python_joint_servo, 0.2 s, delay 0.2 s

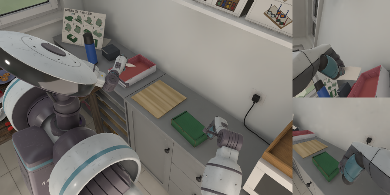R joints 30 33 -18 112 55 -65 14, 649 -129 979, 0 43 -90, 92 36 17, 0, tips 30 54 100, 26 60 154, 9 54 93. L joints 56 77 -80 110 -33 -80 111, 653 596 1017, 60 58 -54, -50 -25 -83, 0, tips 22 -49 152, 30 -65 155, 6 -67 154. Torso joints 549. Base. Camera -77 -515 1958, 46 56 -69, 77 -64 -1
right.servo_j([0.525, 0.585, -0.320, 1.952, 0.958, -1.137, 0.250])
right.gripper.move(0.000)
right.move_thumb(0.030, 0.054, 0.100)
right.move_index(0.026, 0.060, 0.154)
right.move_middle(0.009, 0.054, 0.093)
left.servo_j([0.973, 1.338, -1.390, 1.927, -0.573, -1.395, 1.932])
left.gripper.move(0.000)
left.move_thumb(0.022, -0.049, 0.152)
left.move_index(0.030, -0.065, 0.155)
left.move_middle(0.006, -0.067, 0.154)
torso.move(0.549)
base.move(0.000, 0.000, 0.000)

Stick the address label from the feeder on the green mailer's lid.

right.servo_j([0.590, 0.558, -0.366, 1.886, 1.001, -1.149, 0.178])
right.move_thumb(0.029, 0.055, 0.100)
right.move_index(0.026, 0.061, 0.154)
left.servo_j([0.965, 1.241, -1.431, 2.040, -0.664, -1.565, 1.787])
left.move_thumb(0.022, -0.054, 0.151)
left.move_index(0.030, -0.062, 0.153)
left.move_middle(0.006, -0.066, 0.154)
